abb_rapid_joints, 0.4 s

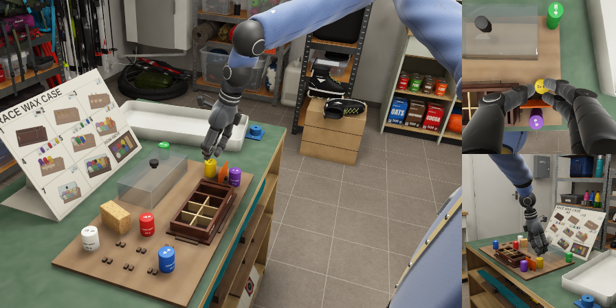R joints 119 38 -124 113 -58 2 -122, 783 -187 104, 24 7 -97, 25 -97 -1, 14, tips 0 -19 176, 15 17 178, -15 17 178. Torso joints 615. Camera 146 590 687, 51 -70 -51, -79 -61 6
MoveAbsJ [118.9,37.5,-124.4,112.8,-58.5,2.4,-121.6], vmax, fine, tool0;
g_MoveTo 13.6;
Set_thumb [0.0,-18.8,176.2];
Set_index [15.2,17.2,177.8];
Set_middle [-15.2,17.3,178.0];
Set_torso [614.8];

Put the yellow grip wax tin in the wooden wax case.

MoveAbsJ [118.4,36.0,-124.7,109.3,-60.3,7.4,-123.2], vmax, fine, tool0;
g_MoveTo 13.7;
Set_thumb [0.0,-18.3,176.2];
Set_index [15.2,17.1,177.7];
